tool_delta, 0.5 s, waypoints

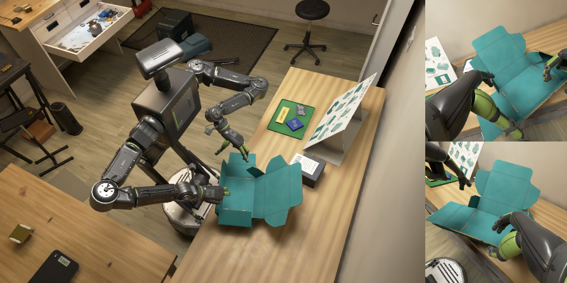R -100 1180 617, 9 90 42, 99 -3 -15, 39, tips 15 20 124, 24 74 125, 6 74 125, -10 41 66, -21 39 60. L -21 1133 769, -7 95 -31, -92 5 39, 96, tips 35 33 112, 22 -114 121, 4 -93 125, -10 -38 58, -22 -38 54. Base. Camera 2138, -8 79 60, 99 11 0

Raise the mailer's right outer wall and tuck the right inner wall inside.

R481496534500500500501t500499500l500501499 L500500500500500500499i501499500r500500500l500500500 B500500500
